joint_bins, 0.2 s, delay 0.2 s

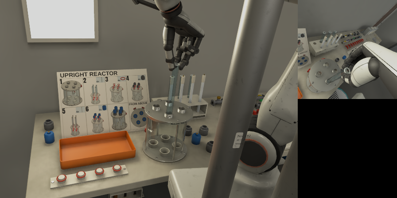R joints -45 -19 113 -72 110 63, 398 144 398, 0 0 -100, 61 -79 0, 13, tips 21 50 176, 33 83 178, 8 85 178, -15 61 80, -31 59 73. Torso joints 494. Base. Camera -405 374 642, 89 -16 -42, -15 -99 7

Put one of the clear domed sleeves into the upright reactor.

128 128 137 133 117 139 1 128 128 128 128 128 128 128 128 128 128 128 128 128 128 128 128 128 128 128
